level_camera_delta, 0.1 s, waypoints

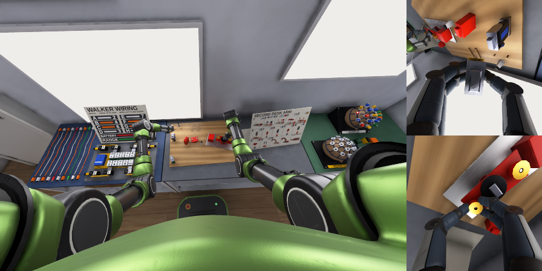R 203 897 467, -4 100 6, -64 -7 76, 14, tips 0 -16 144, 12 15 146, -12 15 146. L -240 825 515, 71 64 31, -70 56 45, 13, tips 0 15 145, 12 -15 146, -12 -15 146. Base. Camera 1703, 0 87 49, 100 0 0

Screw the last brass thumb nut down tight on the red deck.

R498492502495447494510t500495499i500506500m500506500 L499500500500501500488t500470482i500526487m500526487 B500500500
